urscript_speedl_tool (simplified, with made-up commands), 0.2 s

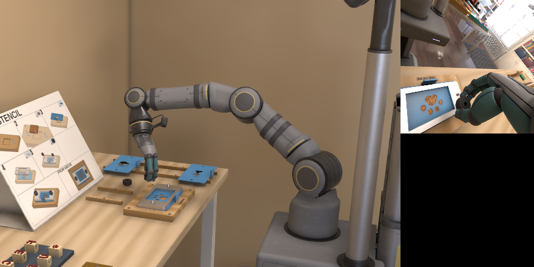R -119 607 1658, 0 100 1, 29 1 -96, 20, tips 11 23 104, 20 54 105, 6 56 105. Base. Camera 1549, 1 28 96, 100 -4 0

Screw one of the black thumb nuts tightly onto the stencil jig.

speedl(in_tool([-0.026, 0.129, 0.030, 0.00, -0.01, -1.65]), a=5)
rq_move(239)
set_thumb([0.003, -0.005, 0.003])
set_index([0.000, 0.000, 0.000])
set_middle([0.000, 0.000, 0.000])
set_base([0.000, 0.000, 0.00])
